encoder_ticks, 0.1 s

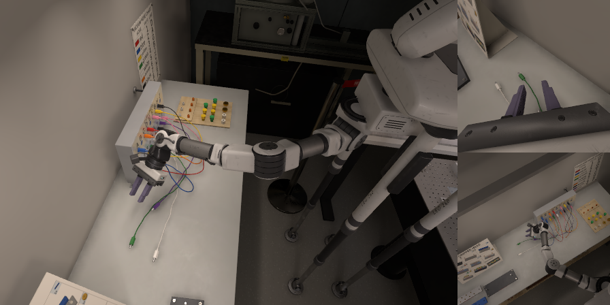R joints -41 98 112 71 122 73 -98, 942 224 939, 38 60 -71, 85 -53 0, 33. Torso joints 677. Base. Camera 646 717 1760, 0 -67 -74, -99 -9 9
1579,3164,3317,2854,3434,2883,934,33,677,0,0,2048

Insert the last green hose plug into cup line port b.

1600,3118,3335,2737,3437,2879,934,33,677,0,0,2048
